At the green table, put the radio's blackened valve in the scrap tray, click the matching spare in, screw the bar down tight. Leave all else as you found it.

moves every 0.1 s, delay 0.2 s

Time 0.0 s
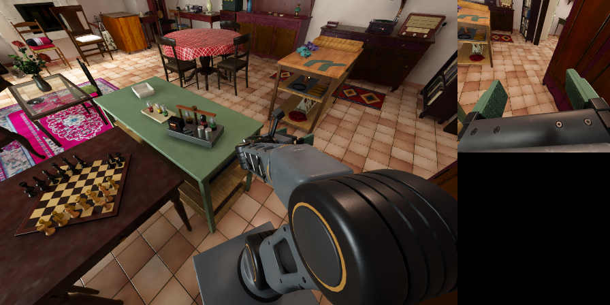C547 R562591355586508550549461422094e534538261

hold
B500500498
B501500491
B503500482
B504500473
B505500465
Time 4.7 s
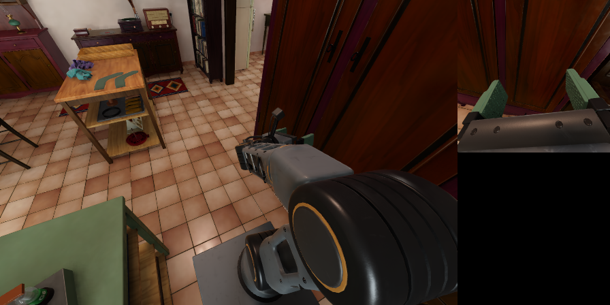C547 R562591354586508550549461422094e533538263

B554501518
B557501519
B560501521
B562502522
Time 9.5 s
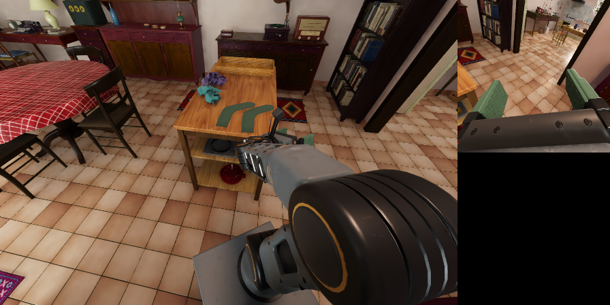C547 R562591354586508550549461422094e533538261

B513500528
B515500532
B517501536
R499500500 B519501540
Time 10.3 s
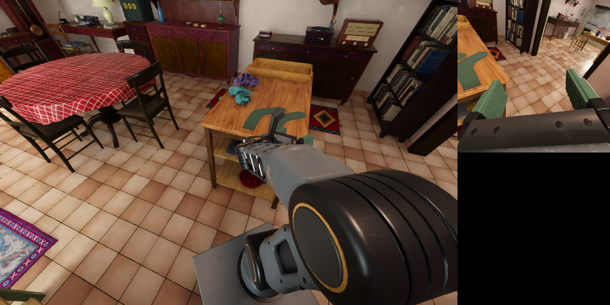C547 R562591354586508550549461422094e533538262

B527501558
B529502561
B530502564
B530502566
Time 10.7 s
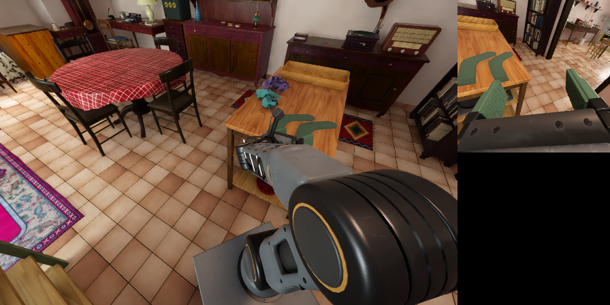C547 R562591354586508550549461422094e533538262

B531502568
B533502571
R499500501 B535503574
B536503577
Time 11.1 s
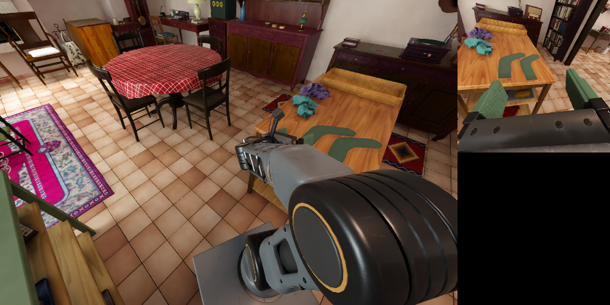C547 R562591354586508550549461422094e533538262

B536503577
B536503577
B537503580
B538503582
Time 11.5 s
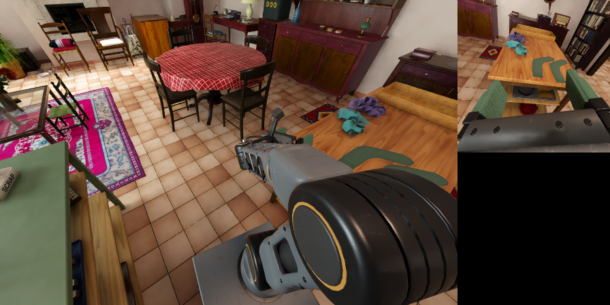C547 R562591355586508550549461422094e533538263

B538504582
B539504584
B539504583
B539504582
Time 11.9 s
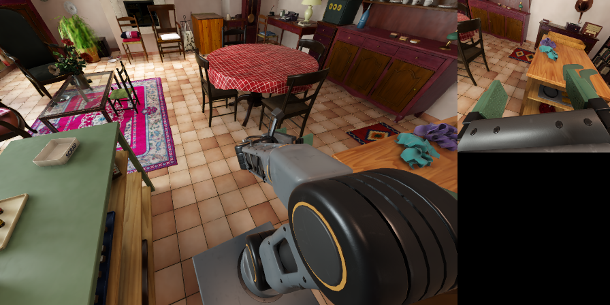C547 R562591355586508550549461422094e534538261

B538504582
B538504582
B539504582
B539504581
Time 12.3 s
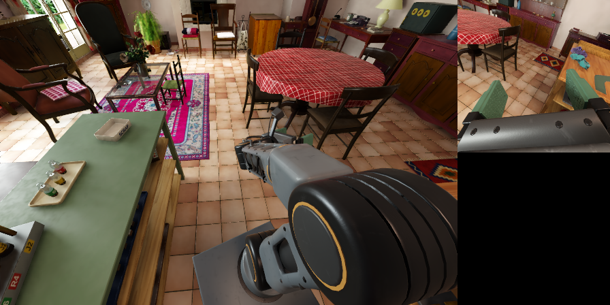C547 R562591355586508550549461422094e534538261

B538504579
B537504578
B536504576
B535503573
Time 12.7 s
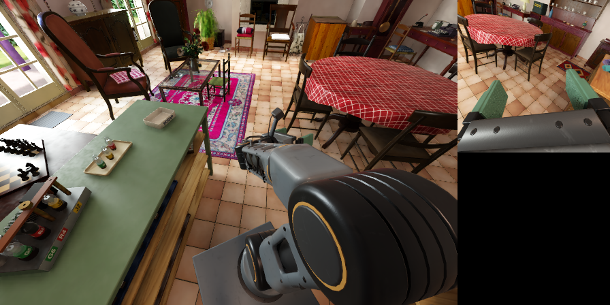C547 R562591355586508550549461422094e533538263

B535503571
B534503570
B533503568
B532503564
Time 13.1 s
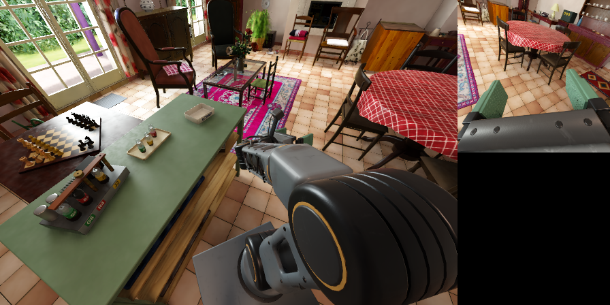C547 R562591355586508550549461422094e533538263

B531503562
R500500500 B529503558
B528502555
B526502550
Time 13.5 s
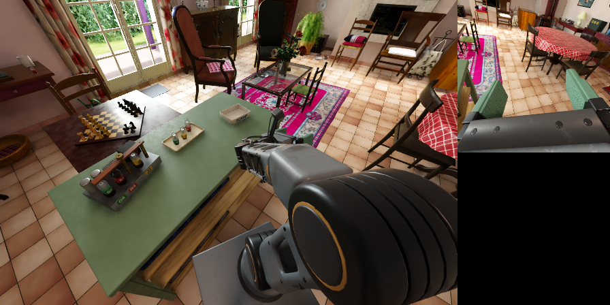C547 R562591354586508550549461422094e533538262

B525502548
B523502545
B521501540
B520501537
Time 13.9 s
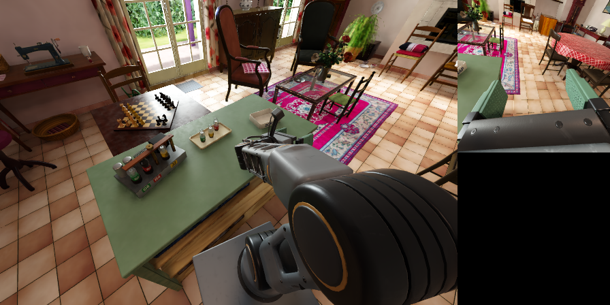C547 R562591354586508550549461422094e533538262

B519501536
B517501533
R501500500 B515501528
B513501525
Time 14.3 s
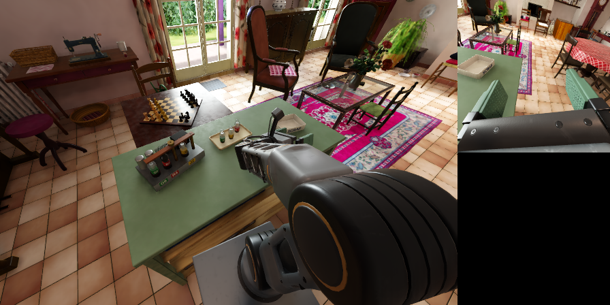C547 R562591354586508550549461422094e533538262

B511501522
B509501519
B507501516
B505501512
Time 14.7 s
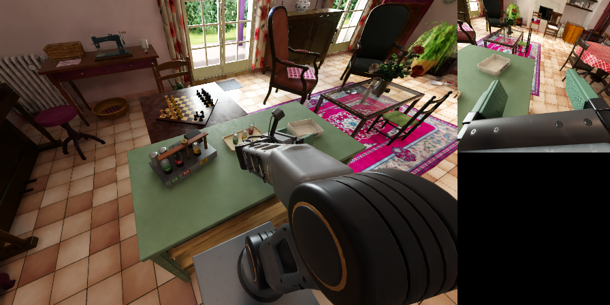C547 R562591355586508550549461422094e533538261

B503501508
hold
hold
hold
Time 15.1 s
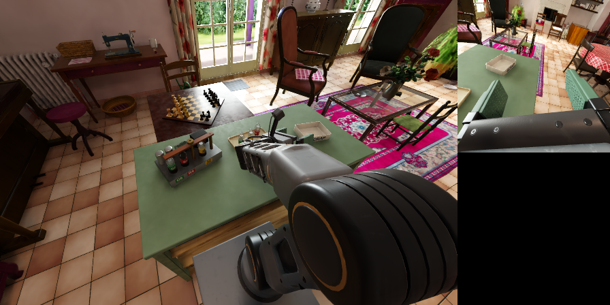C547 R562591355586508550549461422094e534538261

hold
R494501502507501506460 B500500500
R487501504515501513460
R482502506521502520460
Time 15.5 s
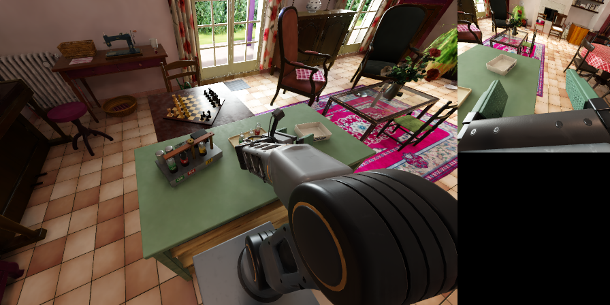C547 R562591355586509550550463421094e534538261

R479502507525504524460
R476503508527505526466
R475503508527506527500
R476503508526508527500
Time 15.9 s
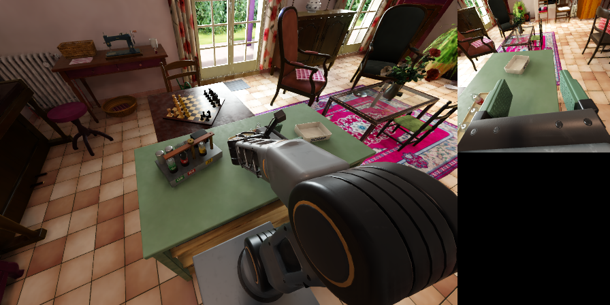C547 R553592357584518551550508414068e534538264

R476503508526510528500
R475504508525512528500
R475504507524513527500
R475504508524514527500
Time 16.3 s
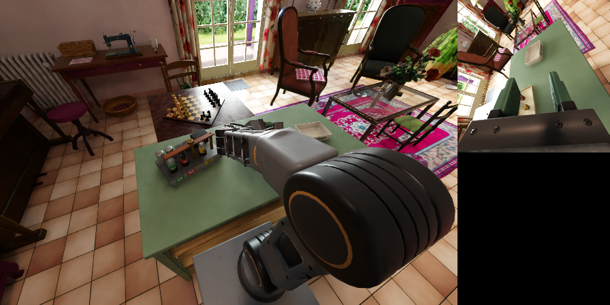C547 R543594360581531550529554421048e534538266

R476504508523516527500
R476504507522518527500
R475504507522519526500
R475504507521520526500
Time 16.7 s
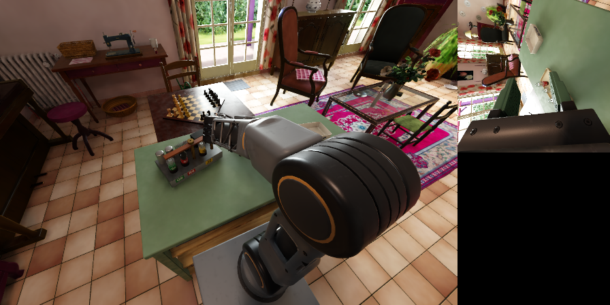C547 R532595364575546547484582445048e531538272

R475505507520521526500
R475505507519522525500
R475504507518524524500
R475504507517525524500
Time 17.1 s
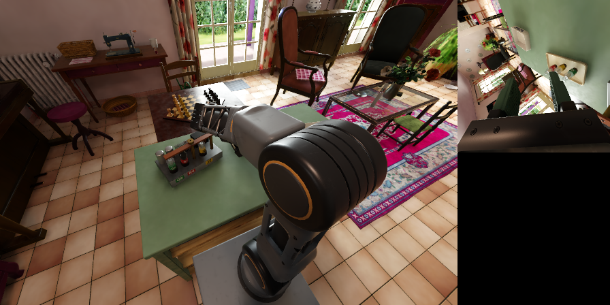C547 R519598367567562541435575491048e527538278

R475505507516526524500
R475505507515527524500
R475505507514528523500
R475505507512530522500
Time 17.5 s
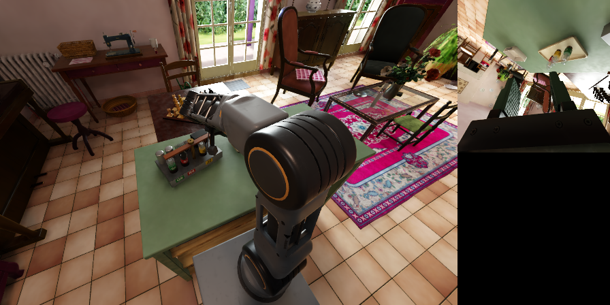C547 R508600370556576534418544537048e524539284

R474506507511530521500
R474506506510531521500
R474505506509532520500
R475505507507533519500
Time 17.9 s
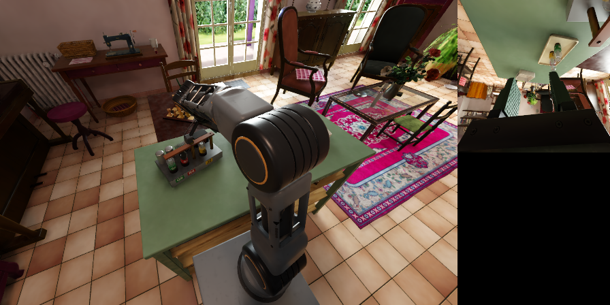C547 R496602373543587526436508577048e520541290

R474507507506534519500
R474507506505534518500
R474507506503534517500
R474508507501535516500
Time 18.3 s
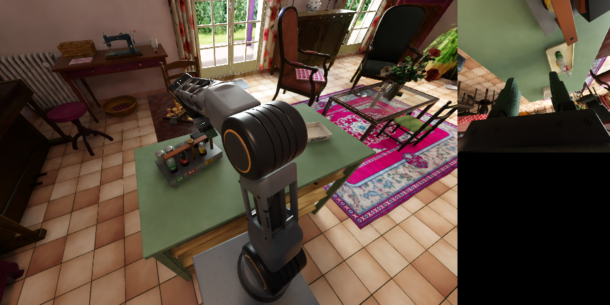C547 R484605376527595517484487598048e516543297

R475509507500536516500
R476511505498535514500
R479512504496533512500
R485511503496526509500
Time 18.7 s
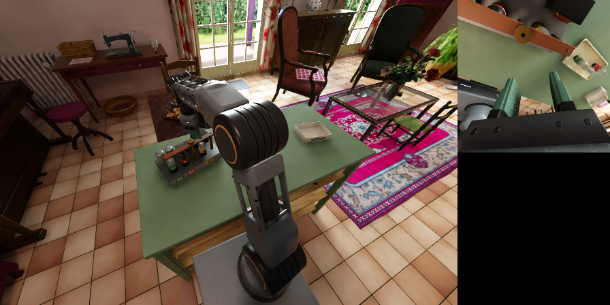C547 R473609378510599508541489591048e512547304

R492509502497518505500
R496505501498509502500
R499502501499503501500
hold
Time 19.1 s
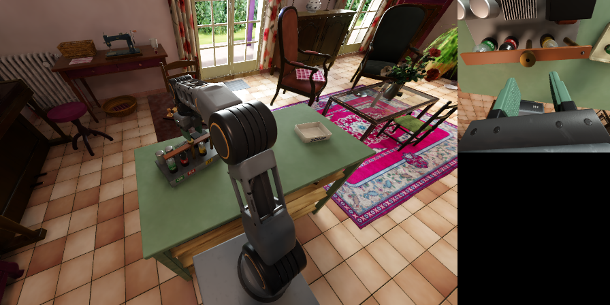C547 R467613380501600501569499572048e510549307

hold
R494506503
R489513506500499500490
R489517507
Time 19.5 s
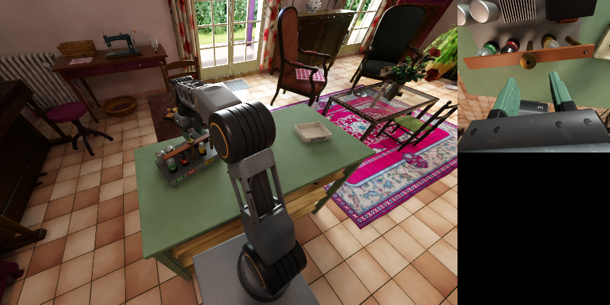C547 R467614380500600500571500570048e510549308

R492517505
R496516503
R498514501
R500508500500501500500
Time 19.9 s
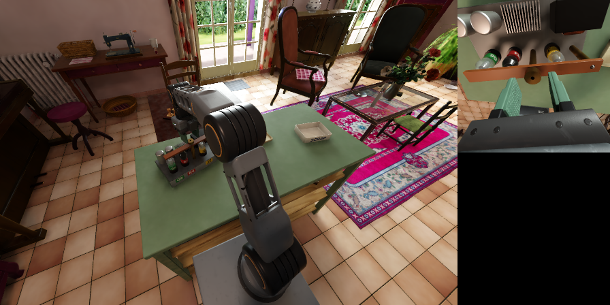C547 R463620382500600500571500571041e507553311

hold
hold
R500502499
R500504499501500500462
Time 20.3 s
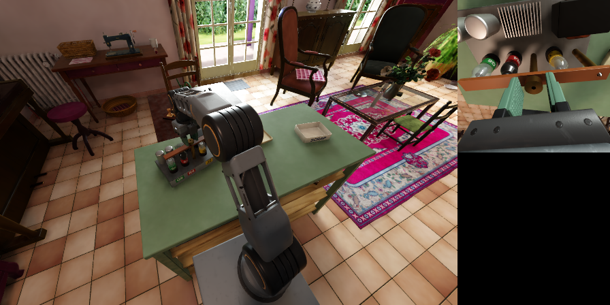C547 R462624383500600500571500570038e506554312

R500503499
hold
hold
hold
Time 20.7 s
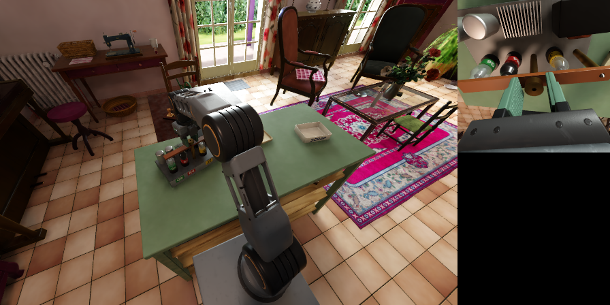C547 R462625382500600501571500570035e506553312

R500500500
R500500500499496500500
R500500500499478500500
R500500500500459500500
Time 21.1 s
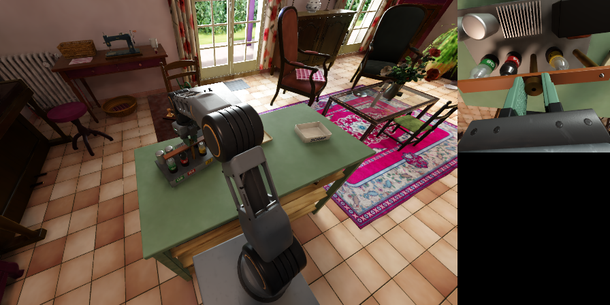C547 R462625382500600501571499571026e506553312

R500500500500451500500
R500500500500450500500
R500500500500449500500
R500500500500449499500
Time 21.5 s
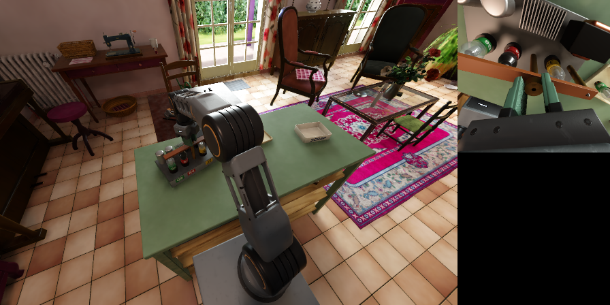C547 R462625382500600501517499599026e506553312

R500500501500450499500
R500500501500450499500
R500500501500449499500
R500500501500449499500
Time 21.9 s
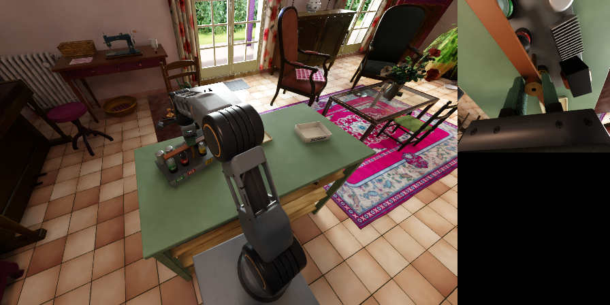C547 R462625382499600500451499587026e506553312

R500500501500449499500
R500500501500449499500
R500500501500449499500
R500500501501449499500
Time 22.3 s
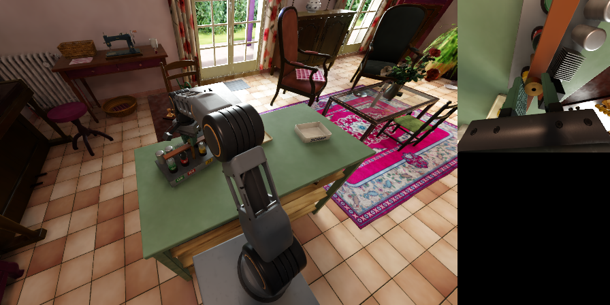C547 R462625382499600500402499518026e506553312

R499500501501449499500
R499500501501449499500
R499500501501450499500
R499500501501449499500
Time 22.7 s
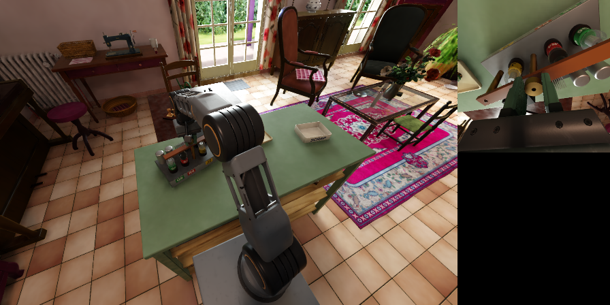C547 R462625382499600499412499452026e506553312

R499500501501449499500
R499500501501449500500
R499500501501449500500
R499500501501449500500
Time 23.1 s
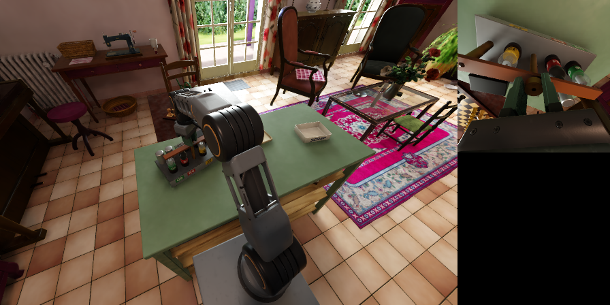C547 R463625382500600499481499402026e506554312

R499500501501450500500
R499500500501450500500
R499500500501449500500
R499500500501449500500
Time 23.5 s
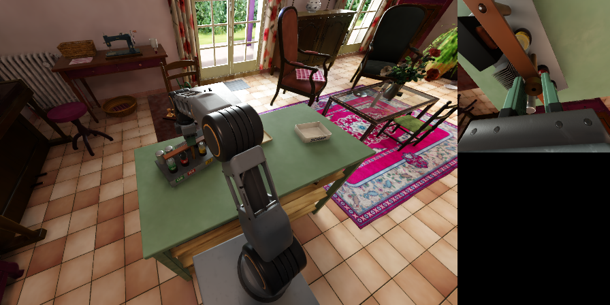C547 R463625382500600499555499417026e506554312

R499500500501449501500
R499500500501449501500
R499500500500449501500
R499500500500453501500
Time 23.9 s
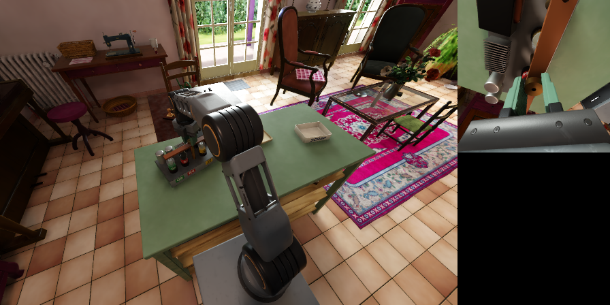C547 R463625382501600500598499480026e506554312

R500500500500471501500
hold
hold
R500500500500500501500
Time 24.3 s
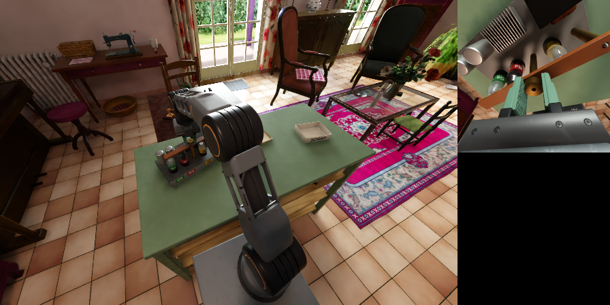C547 R463625382500600500594500534026e506553312

hold
R500500500500500501510
R500500500500502501508
R500500500500507501500
R500500500500526501500
R500500500500545501500
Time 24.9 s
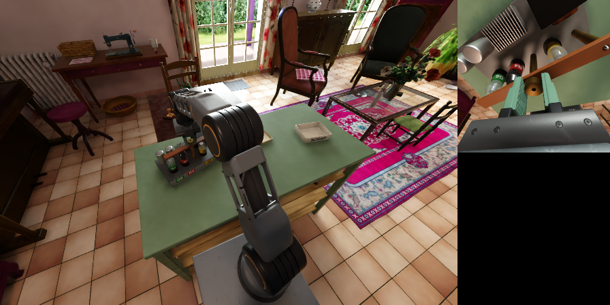C547 R463625382500600500595500532026e506553312

R500500500500552501500
R500500500500554500500
R500500500500554500500
R499500500500554500500
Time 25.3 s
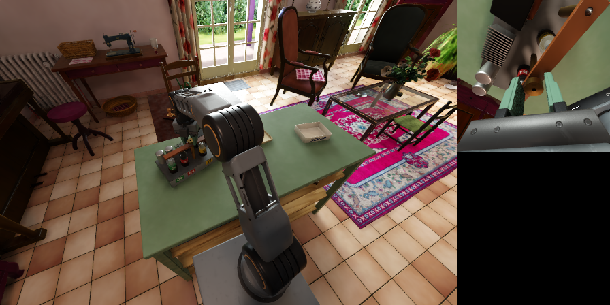C547 R463625382500600500594500467034e506553312

R500500500500554500500
R500500500500554500500
R500500500500554500500
R500500500500554500500
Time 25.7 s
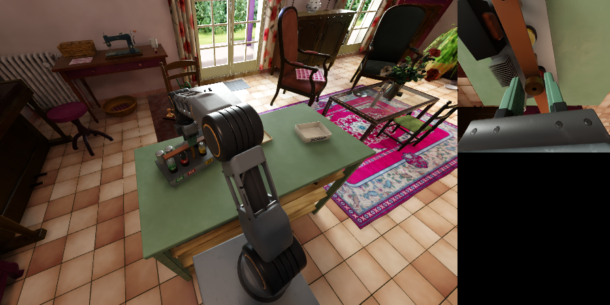C547 R462625382500600500539500408034e506553312

R500500500500554500500
R500500500500554500500
R500500500501554500500
R500500500501554500500
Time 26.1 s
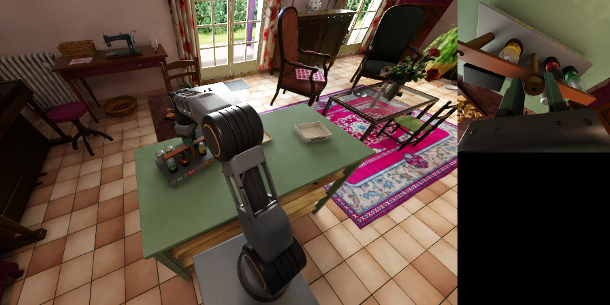C547 R462625382500600500458500409034e506554312

R500499500500554501500
R500499500500554501500
R500500500500554500500
R500500500500555500500
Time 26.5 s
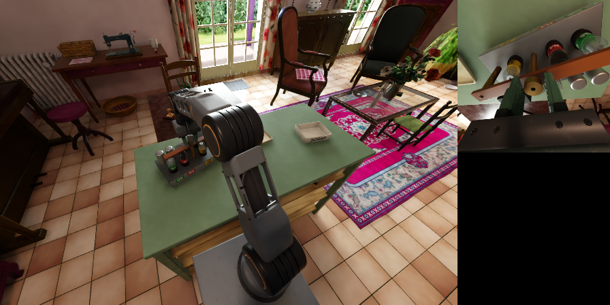C547 R462625382500600500405500470034e506553312

R500500500500554500500
R500500500500554501500
R500500500500554501500
R500500500500554500500
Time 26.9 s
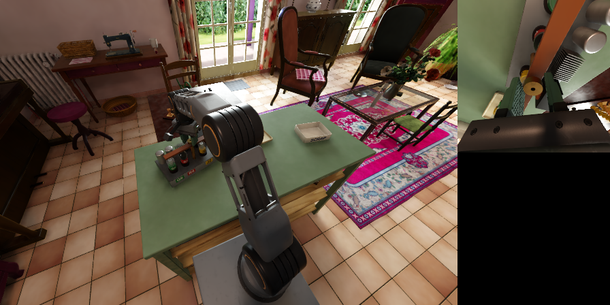C547 R462625382500600500414500551034e506553312

R500500500500554500500
R500500500500554500500
R501500500500554500500
R500500500500554500500
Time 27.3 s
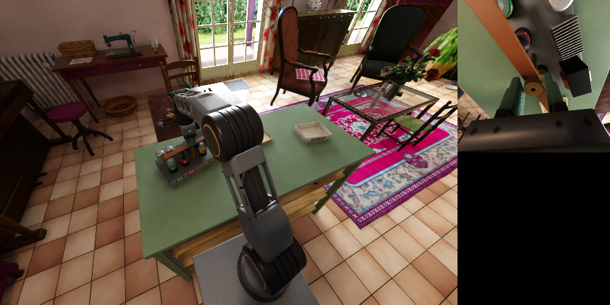C547 R462625382500600500479500598034e506553312

R500500500500554500500
R500500500501550500484
R500500500501530500500
R500500500500504500500
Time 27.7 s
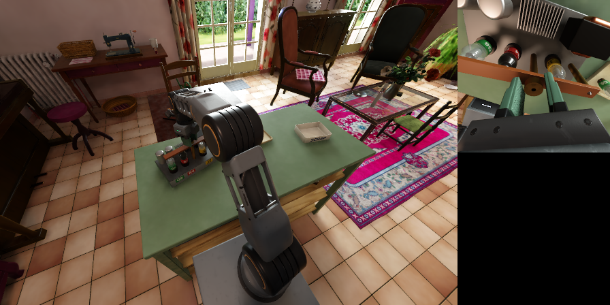C547 R462625382500600500558500582034e506553312

R500500500500476500500
R500500500500455500500
R500500500500447500500
R500500500500446500500
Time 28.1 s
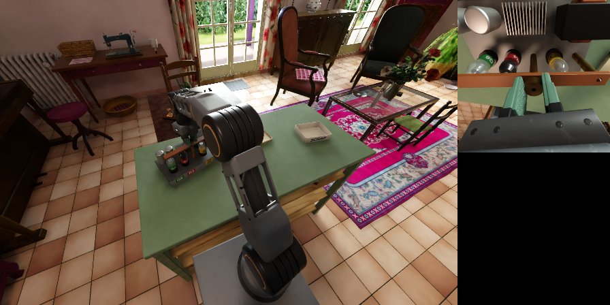C547 R462625382500600500550500587027e506553312

R500500500500445500500
R500500501500446499500
R500500501500446499500
R500500501500446499500
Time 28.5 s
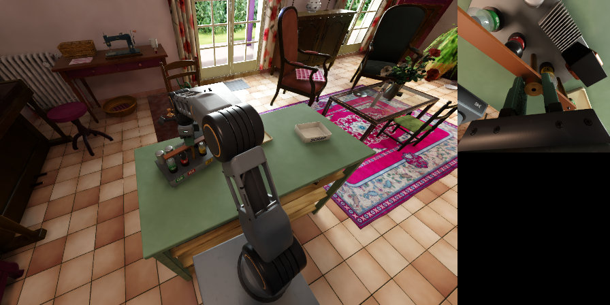C547 R462625382500600500469499595027e506553312

R500500501500446499500
R500500501500446499500
R500500501500446499500
R500500501500446499500
